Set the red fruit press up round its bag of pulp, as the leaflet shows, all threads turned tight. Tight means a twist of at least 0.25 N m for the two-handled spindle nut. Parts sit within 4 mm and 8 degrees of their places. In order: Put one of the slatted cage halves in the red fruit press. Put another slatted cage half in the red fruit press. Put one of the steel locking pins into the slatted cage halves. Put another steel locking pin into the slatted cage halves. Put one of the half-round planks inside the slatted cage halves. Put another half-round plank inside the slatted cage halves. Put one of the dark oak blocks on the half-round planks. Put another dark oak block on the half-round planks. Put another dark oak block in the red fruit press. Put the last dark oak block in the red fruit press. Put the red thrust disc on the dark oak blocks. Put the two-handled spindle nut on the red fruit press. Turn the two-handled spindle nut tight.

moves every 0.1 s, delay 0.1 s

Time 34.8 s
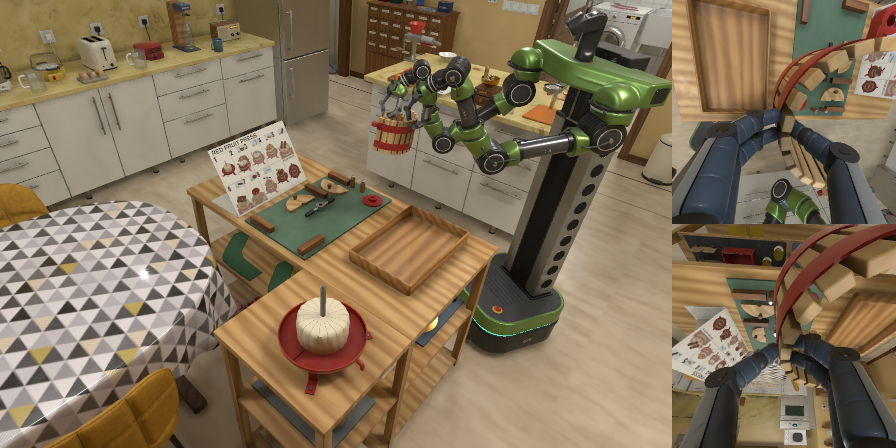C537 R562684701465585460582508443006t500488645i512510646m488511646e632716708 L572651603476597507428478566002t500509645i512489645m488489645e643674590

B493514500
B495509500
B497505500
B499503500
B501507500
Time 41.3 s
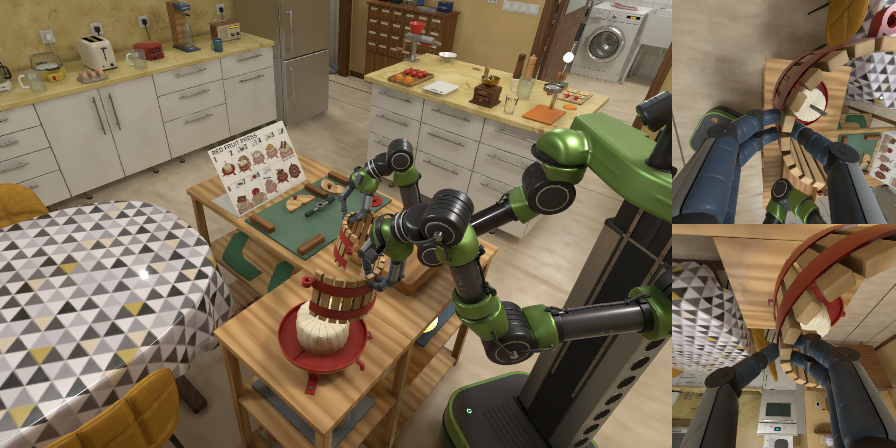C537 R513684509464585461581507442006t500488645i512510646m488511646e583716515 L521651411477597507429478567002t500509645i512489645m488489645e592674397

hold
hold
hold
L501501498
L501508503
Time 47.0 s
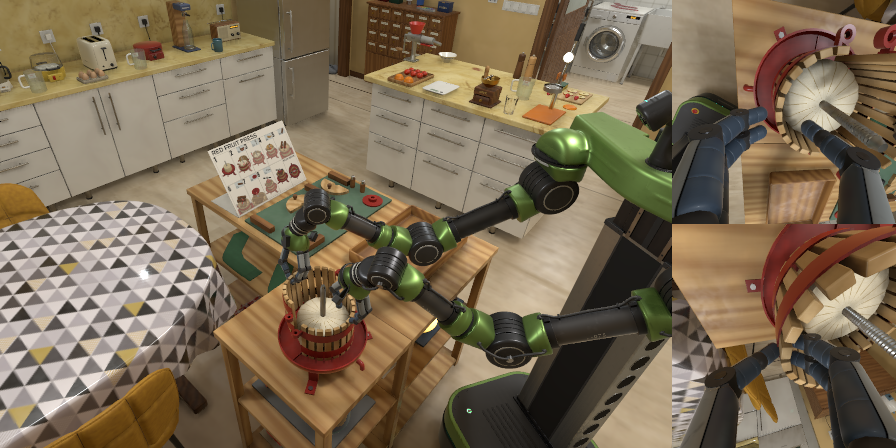C537 R473717475495591460579479442006t500488645i512510646m488511646e569698495 L511710442489599509426486566037t500528645i512474647m488474647e605700412

hold
hold
R503498499502501502500
R504499497504502504500
R504499495506503506500
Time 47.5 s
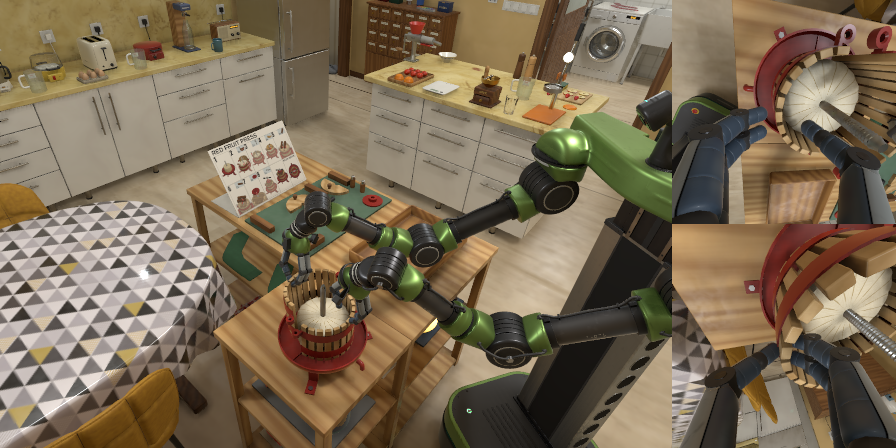C537 R473717475493592461579481441006t500488645i512510646m488511646e570699495 L511710442489599509426486566037t500528645i512474647m488474647e605700412

R504500495506503506500
R504504496505502505500
R504509498
R503513499501501501500
R502515499
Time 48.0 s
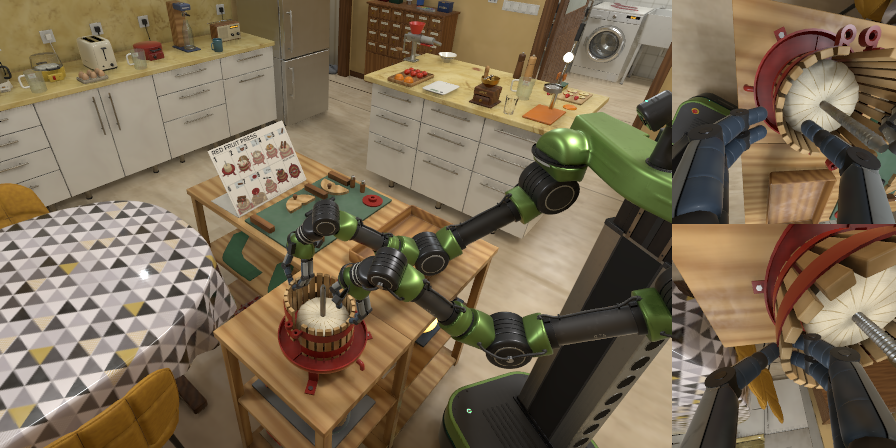C537 R474720474485594468578491438006t500488645i512511646m488511646e574705492 L511710441489599509426486566037t500528645i512474647m488474647e605700412

R502512499
R502508499
R502503499
hold
hold
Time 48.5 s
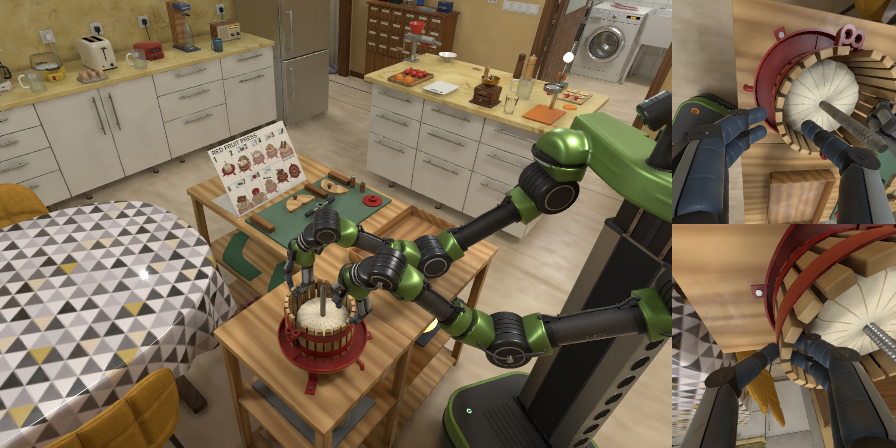C537 R474725474485594468577491437006t500488645i512511646m488511646e575706492 L511710441489599509426486566037t500528645i512474647m488474647e605700412

R504499498
R506499496
R508499494
R510499492
R510499492
R510499492
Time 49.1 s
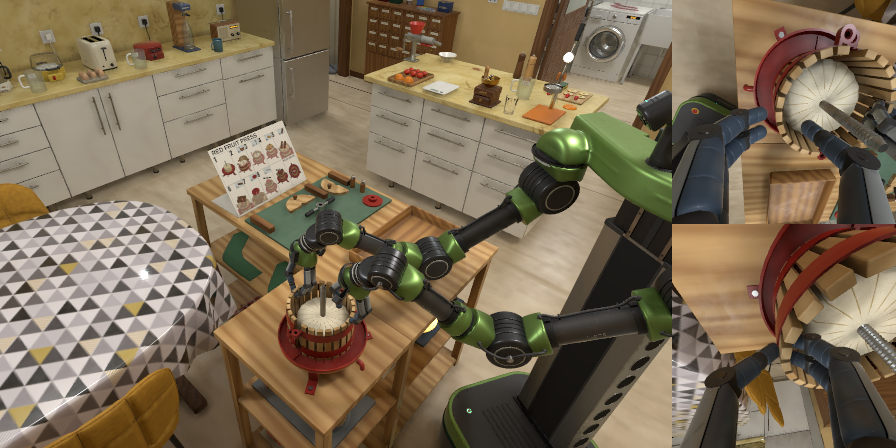C537 R477725472485594468577491437006t500488645i512510646m488511646e577708491 L511710442489599509426486566037t500528645i512474647m488474647e605700412

R509499493
R507499494
R505499496
hold
hold
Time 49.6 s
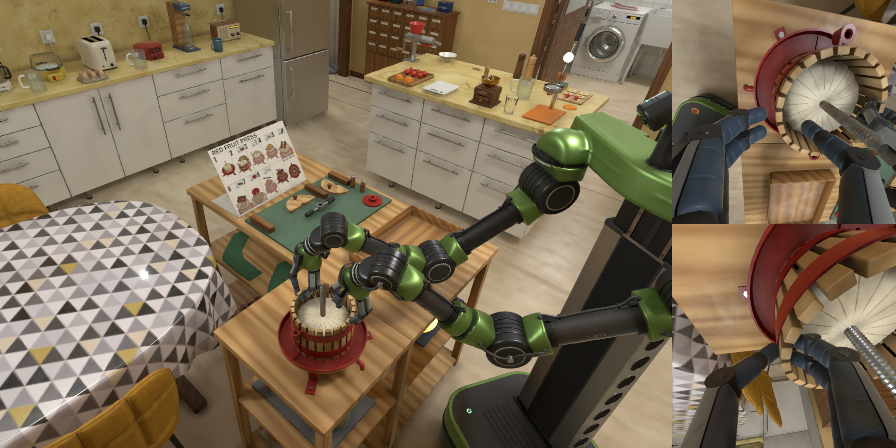C537 R479725469485594468577491437006t500488645i512511646m488511646e578710490 L511710441489599509426486566037t500528645i512474647m488474647e605700412

hold
R503499498
R503499497
R503499497500500501500
hold
hold
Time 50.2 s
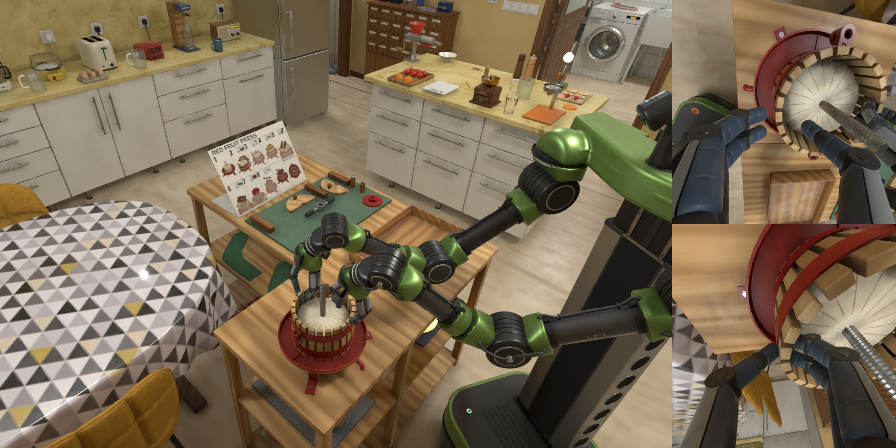C537 R480725469484593468577492437006t500488645i512510646m488511646e578710490 L511710442489599509426486566037t500528645i512474647m488474647e605700412

hold
R502501498t500511495i500489495m500488494 L509502494
Rt500499500i500499500m500499500 L518506488499499499500
Rt500499500i500502500m500502500 L528511481498499498500
R502499498t500498500i500503500m500503500 L535513477498499497500
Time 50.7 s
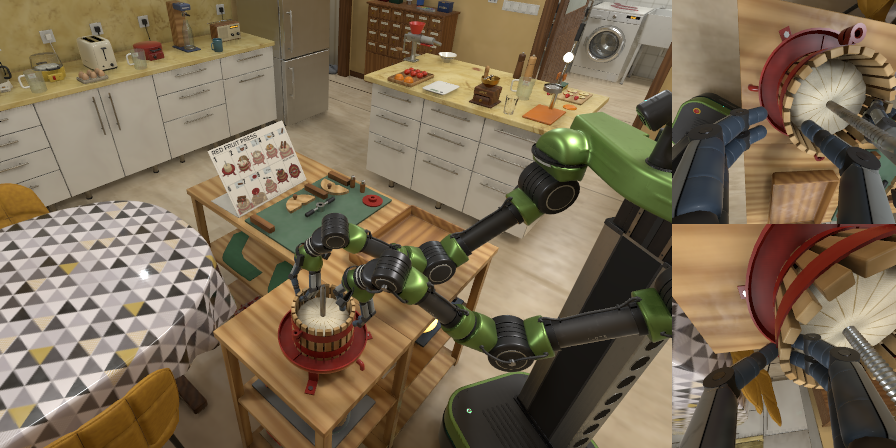C537 R480725469484593468577492437009t500485645i512511646m488511646e579710490 L516712438489599507425487565037t500528645i512474647m488474647e608705411

R502493499t500498500i500504500m500504500 L541517474498499496500
R502486499t500493499i500509500m500508500 L546519472497499495500
R502480500t500487500i500513501m500513501 L548520470497498495500
R502476500i500512501 L549520469497498495500
R503470502500499500500t500494500 L549520469497498495500
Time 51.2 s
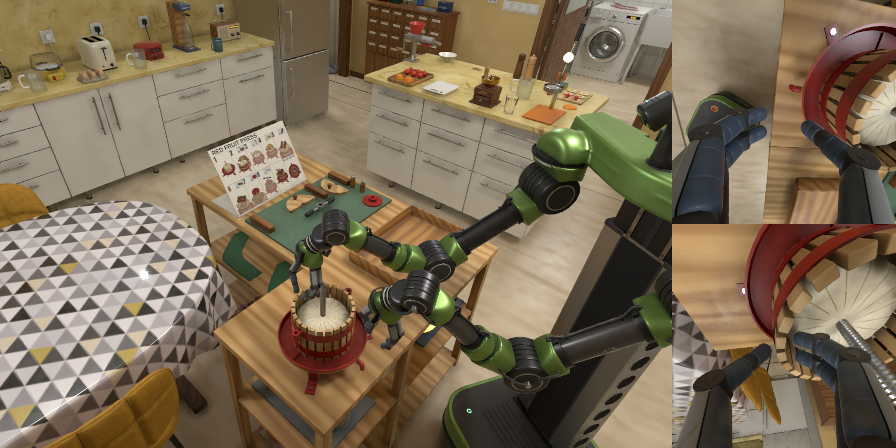C537 R480720469484593468577492437033t500473645i512523647m488523647e577708490 L535721426495600504423494564037t500528645i512474647m488474647e620719405

R508467506501498500500t500499500 L549520469497499495500
R521476518503495501500 L549520469497499495500
R535488529504492502500m500501500 L549520469497498495500
R546500538506489502500 L547519471497498495500
R551505540506488502500 L543518473497498496500
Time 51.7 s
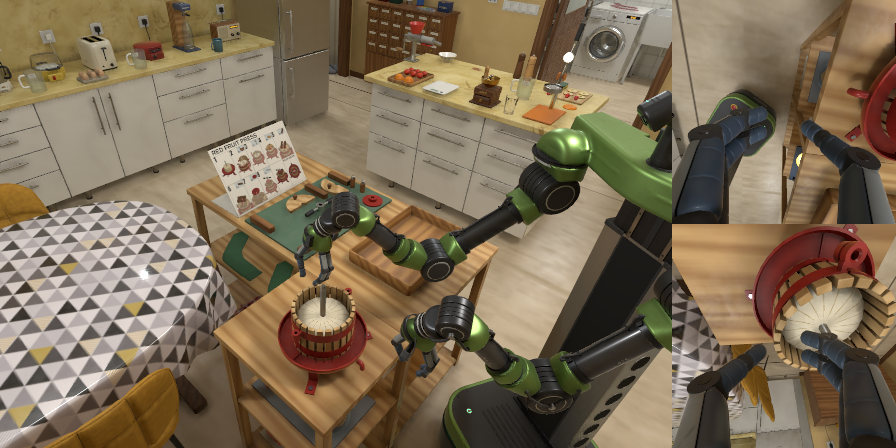C537 R490711477485594471583496444038t500472645i512526647m488526647e580712493 L556730412501600499421501562037t500528645i512474647m488474647e634731400

R555508537507487502500 L537515477497499496500
R558509532507487502500 L530512481
R562509523507486501500 L522509486498500497500
R564509513507486501500 L515506490
R566509502507486501500
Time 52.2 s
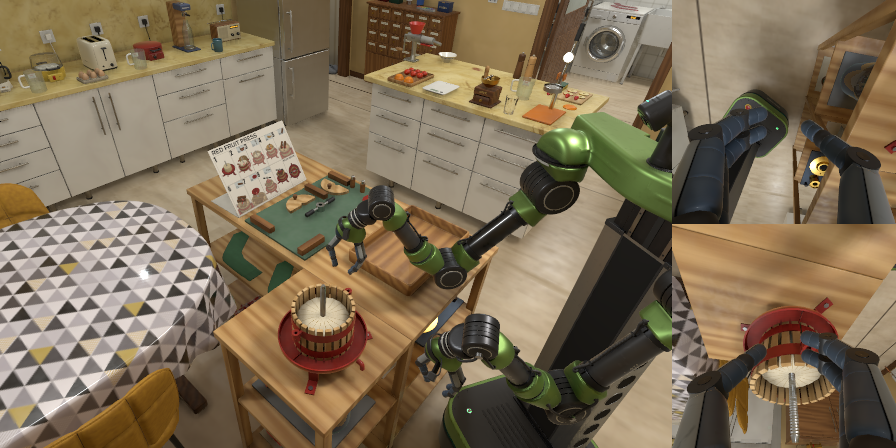C537 R516715490487597478592504462038t500472645i512526647m488527647e596727500 L569735404505600496421506561037t500528645i512474647m488474647e644736397

R566510493507486501500
R564510482507485500500
R561510473507485500500
R555510464506486500500
R550511457506486500500
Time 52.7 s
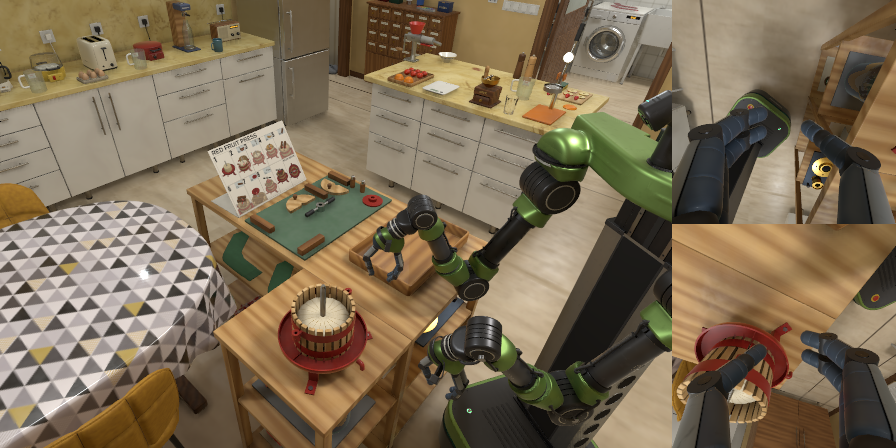C537 R543720483488598486598509483038t500472645i512526647m488527647e615737497 L569735404506600496421507561037t500528645i512474647m488474647e644736397

R543511452506487499500
R538510451505488499500
R532508457504490499500
R526507464503492499500
R519505474502494500500
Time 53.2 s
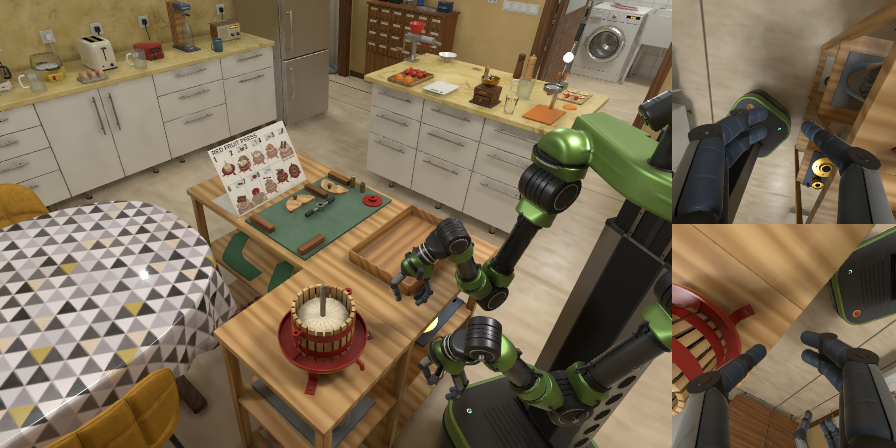C537 R559724463491599492600509501038t500472645i512526647m488527647e626741491 L569735403506600496421507561037t500528645i512474647m488474647e644736397

R513503482501496500500
R508502491
hold
hold
hold
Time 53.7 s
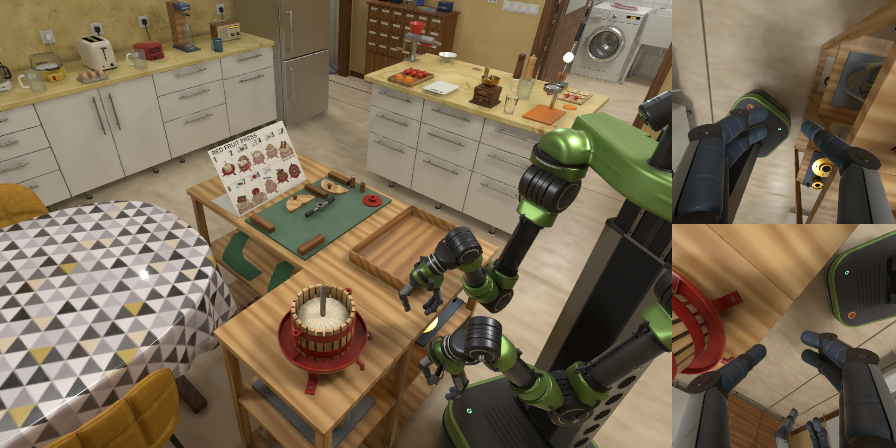C537 R562725458491599493599509504038t500472645i512526647m488527647e628741490 L569735403506600496421507561037t500528645i512474647m488474647e644736397

hold
hold
hold
L501500501
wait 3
R501499500
B496498499
B488494498
B479489498
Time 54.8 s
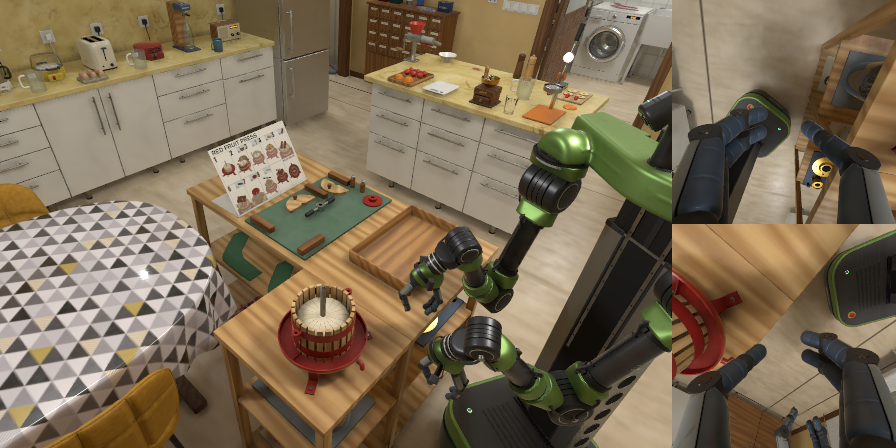C537 R563726460491599493600509504038t500472645i512526647m488527647e630741492 L570736405506600496421507561037t500528645i512474647m488474647e646736399

B471485497
B463481495
L501499502 B456478494
B450475494
B445473493
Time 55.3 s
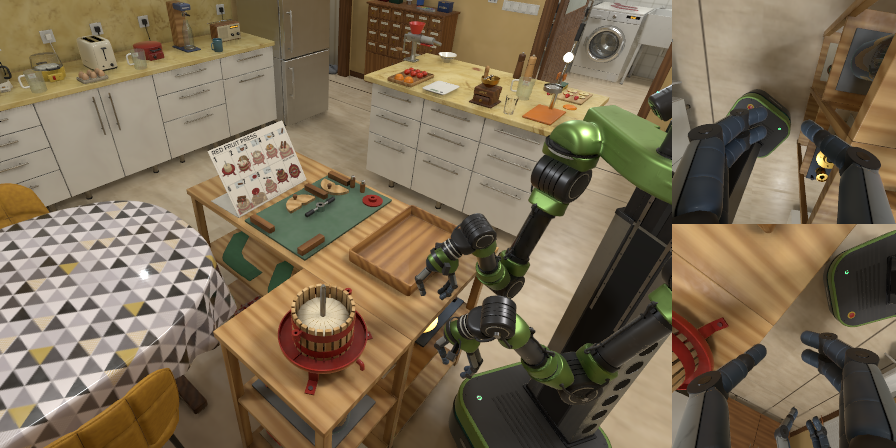C537 R580725478491599493600509502038t500472645i512526647m488527647e647741508 L586736423506600496422507563037t500528645i512474647m488474647e661736415

B441471492
B439469492
B437468492
B437468492
B438469492
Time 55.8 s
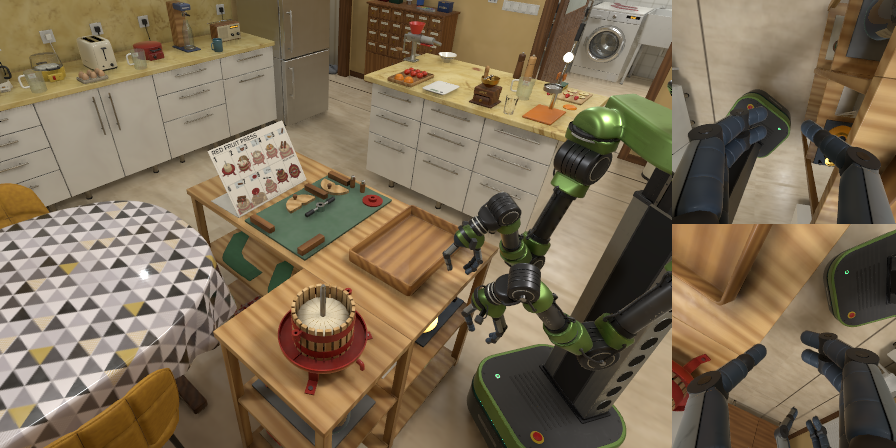C537 R607725507491599493600509499038t500472645i512526647m488527647e675741535 L612736452505600496424507565037t500528645i512474647m488474647e686736441

B441470493
B444472493
B449475493
B455478494
B462481495
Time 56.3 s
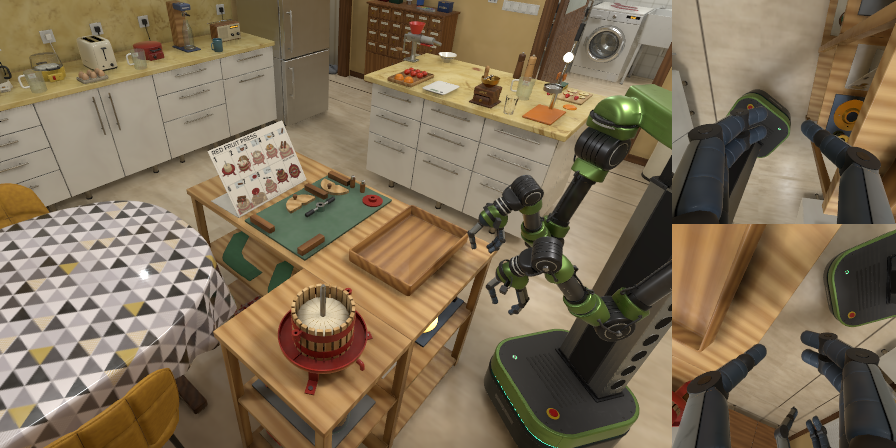C537 R632725531491599493600509497038t500472645i512526647m488527647e699741557 L635735476505600495426507567037t500528645i512474647m488474647e709736463

B469484496
B477488497
B485492499
hold
B499495499
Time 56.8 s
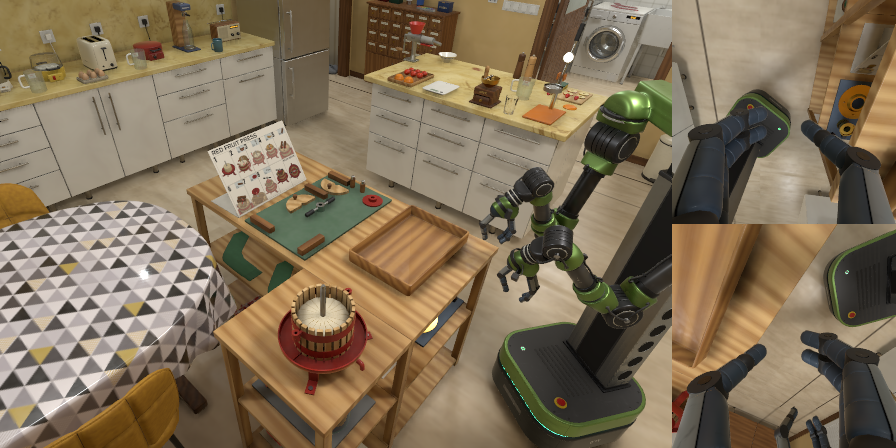C537 R641725540490599493599509496038t500472645i512526647m488527647e709741566 L644735485505600495426507567037t500528645i512474647m488474647e718736472

B500488497
B498477495
B497467492
B496459490
B496452489
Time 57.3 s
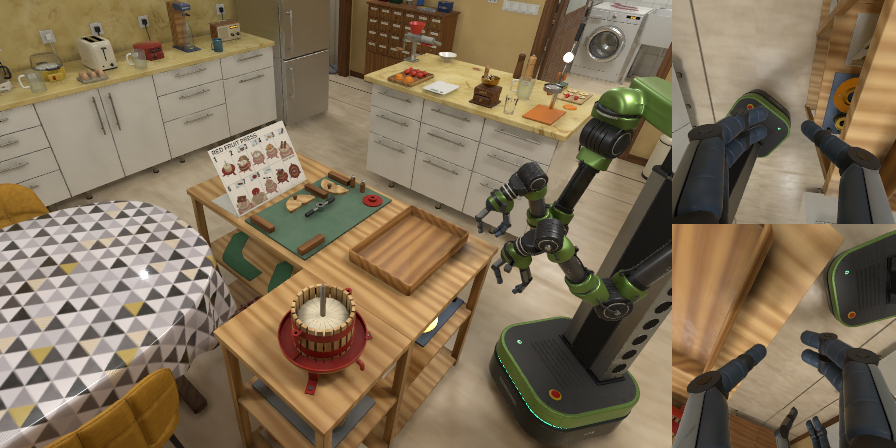C537 R639725556490599494599509494038t500472645i512526647m488527647e708741580 L641735501505600495428507569037t500528645i512474647m488474647e715736486

B496445488
L500500499500499500500 B495439487
B495435485
B494432484
B494430484
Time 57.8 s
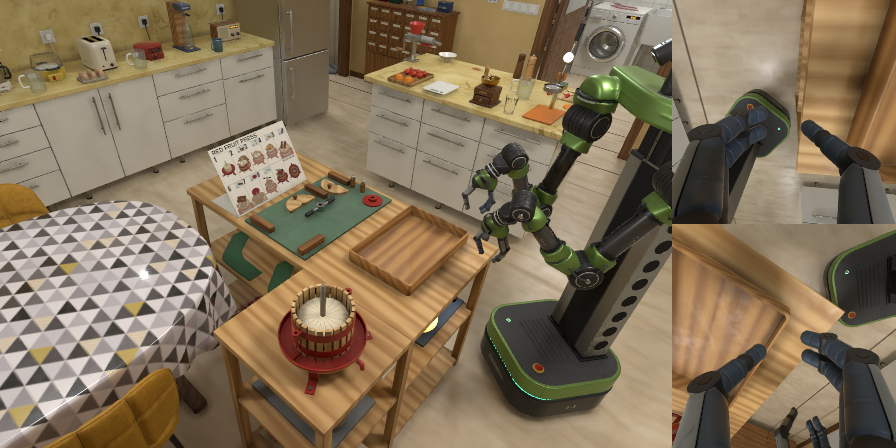C537 R636725594490599494599509489038t500472645i512526647m488527647e707741615 L635736539505600495431507572037t500528645i512474647m488474647e708736521

B494429484
B494430484
B494433485
B494436486
B495441487
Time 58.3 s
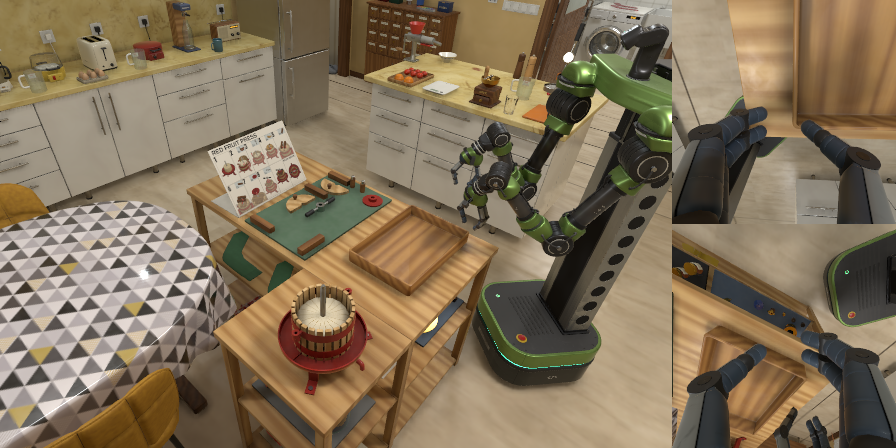C537 R636725638490599494598509483038t500472645i512526647m488527647e707741655 L632736583505600495435507576037t500528645i512474647m488474647e704736560

B496447488
B497454489
B497461491
B497470493
B498479495
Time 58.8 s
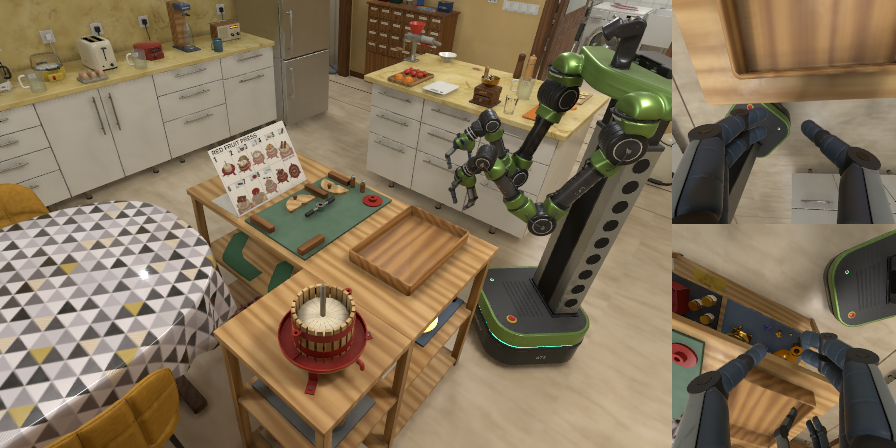C537 R637725666490599495597509479038t500472645i512526647m488527647e709741680 L630736611504600494438507578037t500528645i512474647m488474647e702736586

B499489497
B502495499
B508493500
B516486501
B524477500
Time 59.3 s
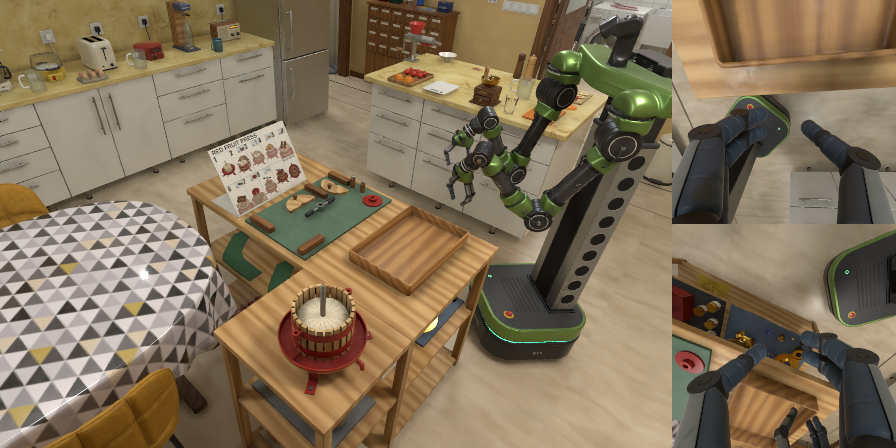C537 R635725670489599495597510479038t500472645i512526647m488527647e706741685 L628735616504600495438506578037t500528645i512474647m488474647e698736591

B532469500
B538463500
B543459500
B547456500
B549454500
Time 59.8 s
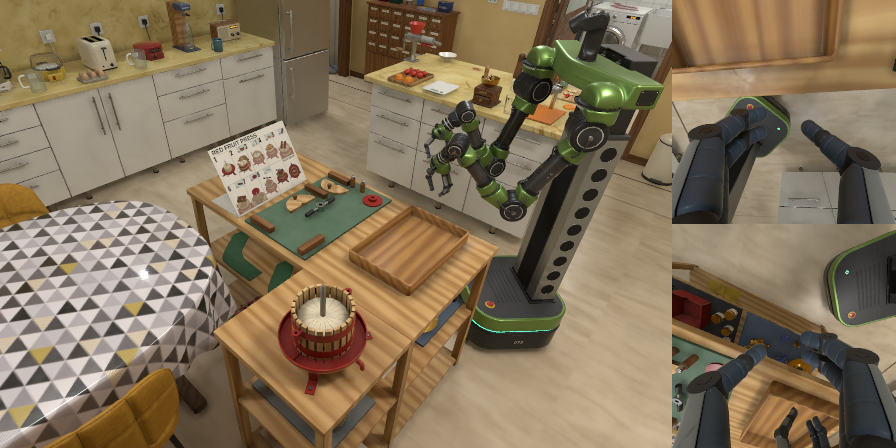C537 R612725690490599495597509479038t500472645i512526647m488527647e684741704 L606736635504600495438507578037t500528645i512474647m488474647e677736610

B548453500
B547454500
B545457500
L502499500 B540462499
B534467499
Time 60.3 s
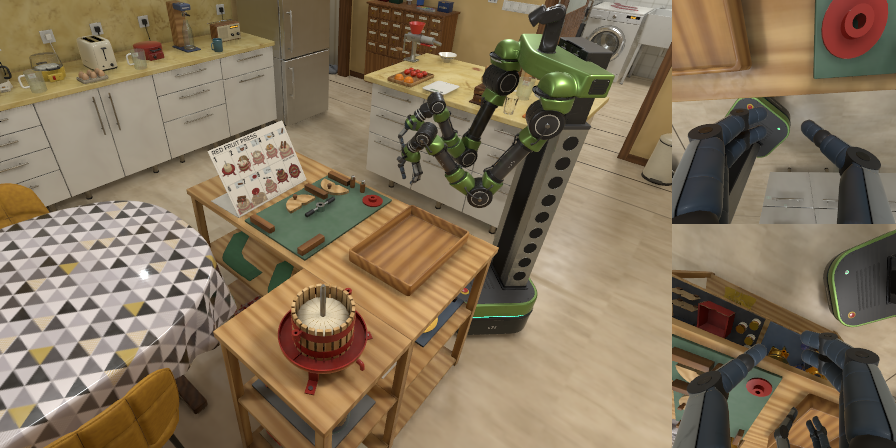C537 R587725713490599495597509479038t500472645i512526647m488527647e659741726 L580736658505600494438507578037t500528645i512474647m488474647e651736632

B528474500
B520481501
B512489500
hold
hold
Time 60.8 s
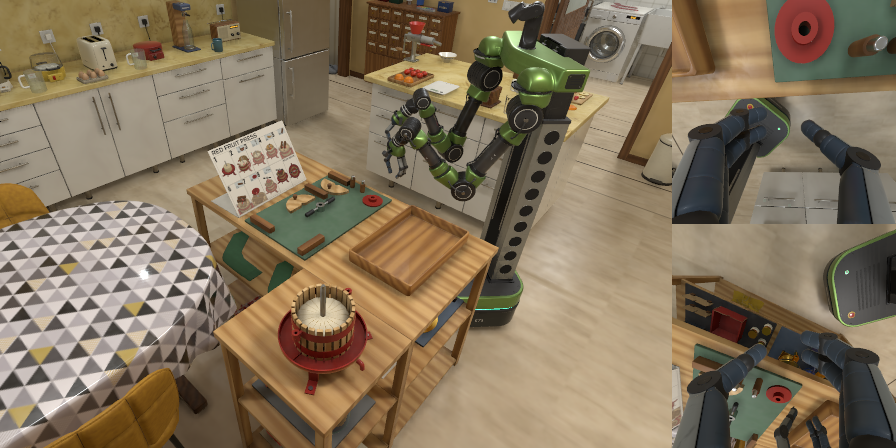C537 R577725721490599495597509479038t500472645i512526647m488527647e649741734 L570736666505600494438507578037t500528645i512474647m488474647e641736640

hold
hold
hold
hold
hold
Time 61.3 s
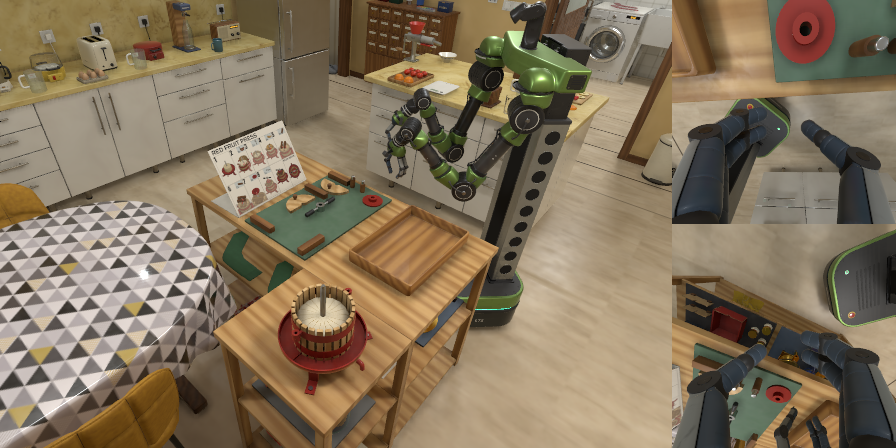C537 R577725721490599495597509479038t500472645i512526647m488527647e649741734 L570736666504600495438507579037t500528645i512474647m488474647e642736640

hold
L493499503t500502500i500498500m500498500
L482499506
L470499511m500498500
L463499513
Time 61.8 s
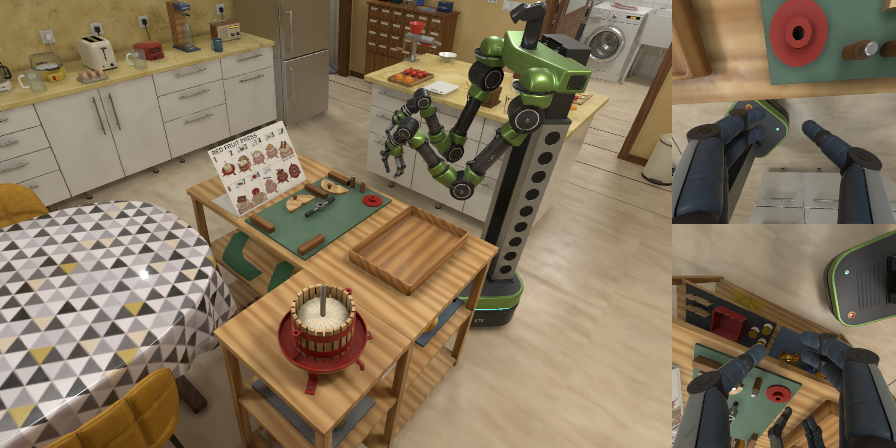C537 R577725721490599495597509479038t500472645i512526647m488527647e649741734 L565736668505600495438507578040t500529645i512472647m488472647e637734642

L456499516
L452498517
L449498518
L448498519
L450498518
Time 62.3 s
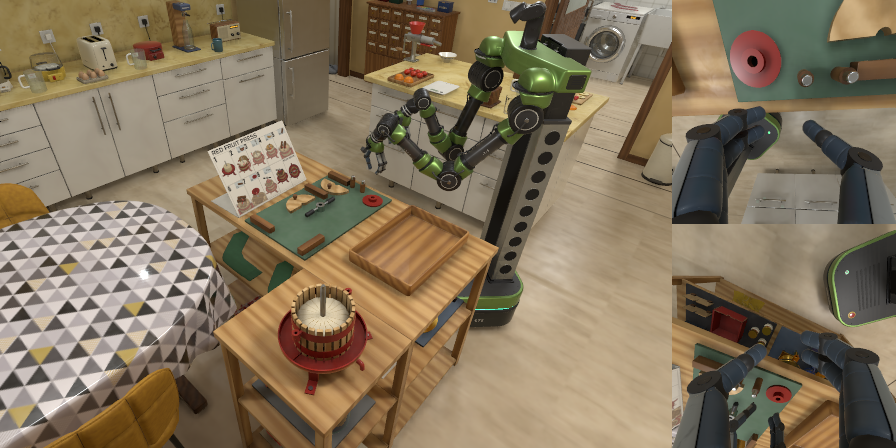C537 R577725721490599495597509479038t500472645i512526647m488527647e649741734 L543735675505600494438508578041t500529645i512472647m488471647e622724646

L454498516
L462499513
L470499511
L479499508
L485498505
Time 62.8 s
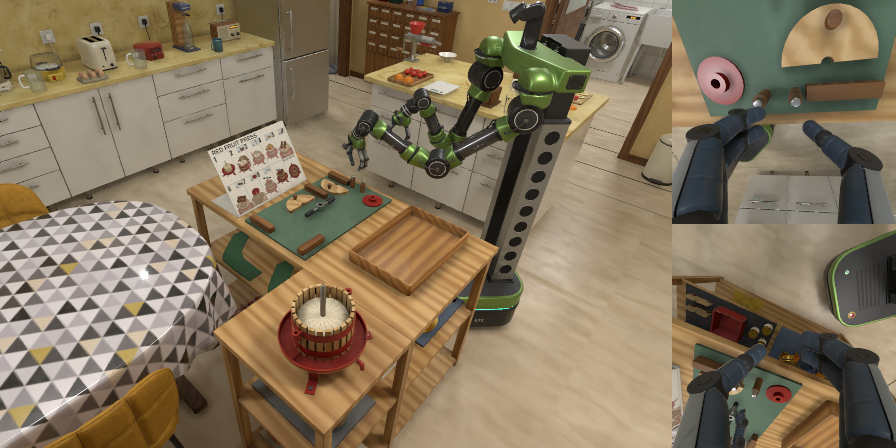C537 R577725721490599495597509479038t500472645i512526647m488527647e649741734 L527735681505600494439508579041t500530645i512472647m488471647e611713650

hold
L497499501
hold
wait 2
L501509499t500496500i500504500m500505500
L501519499i500505500
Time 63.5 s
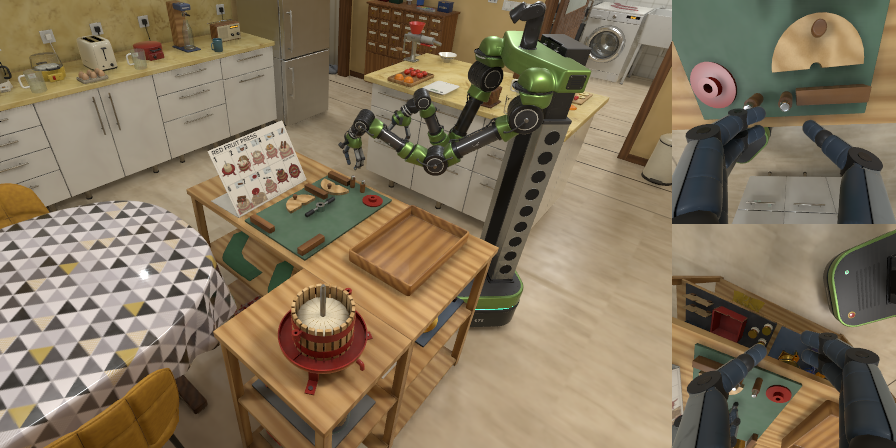C537 R577725721490599495597509479038t500472645i512526647m488527647e649741734 L524735682504600495438507579041t500530645i512472647m488471647e610711650

L501527499t500496500i500505500m500505500
L501527499t500496500i500505500m500505500
L501525500t500496500i500505500m500505500
L501521500t500496500i500505500m500505500
L501516500t500496500i500505500m500505500
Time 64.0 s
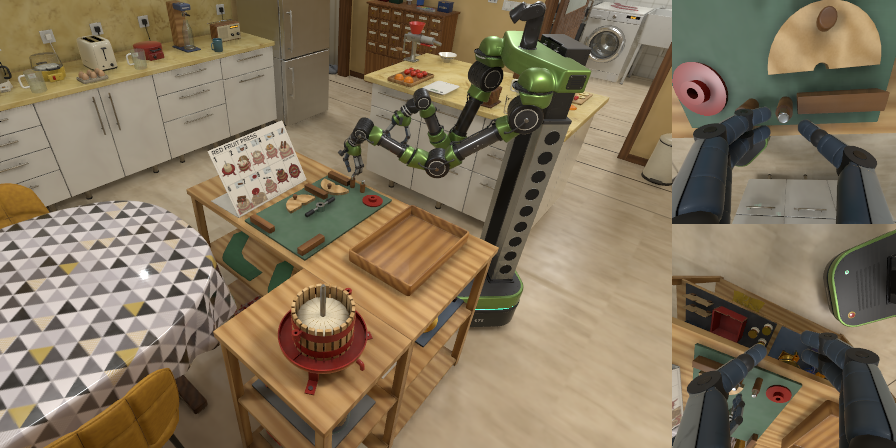C537 R577725721490599495597509479038t500472645i512526647m488527647e649741734 L524746682505600495438507578026t500523645i512479647m488479647e613714650

L501511499t500496500i500505500m500505500
Lt500496500i500505500m500505500
Lt500496500i500505500m500505500
L501499500t500496500i500505500m500505500
Lt500496500i500505500m500505500
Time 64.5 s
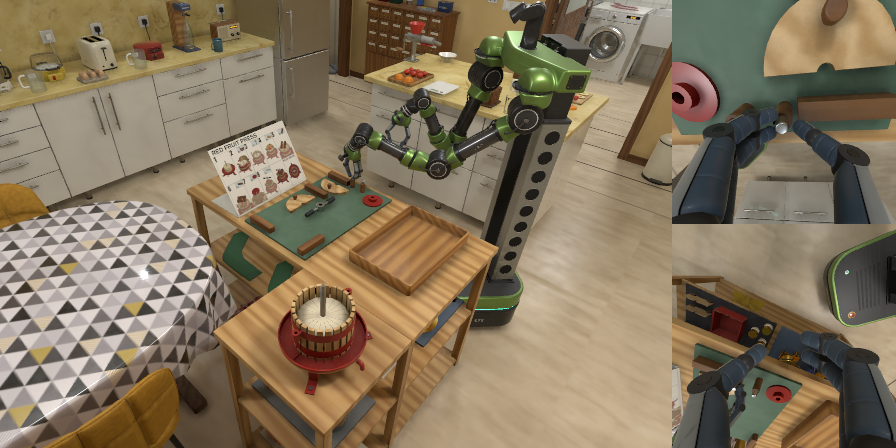C537 R577725721490599495597509479038t500472645i512526647m488527647e649741734 L524750682504600495438507579014t500517645i512486647m488486647e614715649

Lt500496500i500505500m500506500
Lt500496501i500505500m500506500
Lt500498499i500502499m500503499
Lt500493497i500506497m500506497
Lt500488494i500509495m500509495
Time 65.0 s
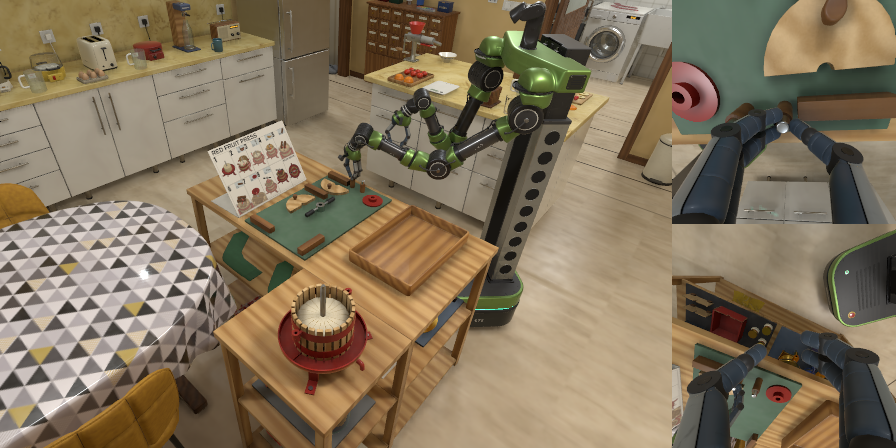C537 R577725721490599495597509479038t500472645i512526647m488527647e649741734 L524750682504600495438507579007t500514646i512490647m488490648e614715649

Rt500498500i500502500m500502500 L501498500t500487494i500510496m500510495
L501489500t500487494m500511495
L501479500t500488495
L501471500
R500500498 L501469499
